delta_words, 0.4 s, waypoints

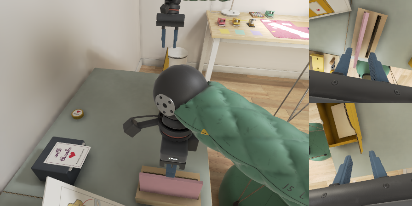R 69 343 776, -2 95 -31, -99 3 15, 36. L 47 394 242, 1 100 0, 14 0 99, 35. Base. Camera 1328, 1 65 76, 100 -2 0

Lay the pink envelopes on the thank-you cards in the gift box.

R right 0 L right 3 down 75 near 1 tipleft 1 B500500500
